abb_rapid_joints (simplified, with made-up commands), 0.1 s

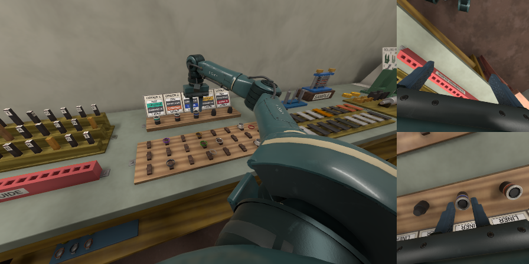R joints 97 62 -84 63 -93 103 -148, 507 -505 45, 0 0 -100, 51 86 0, 33. L joints 142 37 -116 91 130 -98 47, 427 196 207, 0 0 -100, 0 100 0, 110. Torso joints 334. Base. Head -48 35. Camera 89 -65 333, 55 -60 -57, -74 -67 0
T_ROB_R: MoveAbsJ [97.5,61.7,-83.8,63.3,-92.6,102.8,-148.0], v10, fine, tool0;
T_ROB_R: g_MoveTo 32.6;
T_ROB_L: MoveAbsJ [142.1,37.2,-116.5,91.3,129.7,-98.0,47.3], v10, fine, tool0;
T_ROB_L: g_MoveTo 110.0;
Set_torso [333.6];
Set_base [0.0,0.0,0.0];
Set_head [-47.6,35.0];

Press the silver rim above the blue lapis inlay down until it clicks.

T_ROB_R: MoveAbsJ [97.9,61.7,-83.6,63.3,-92.7,103.3,-148.0], v30, fine, tool0;
Set_base [-0.2,-0.1,0.0];
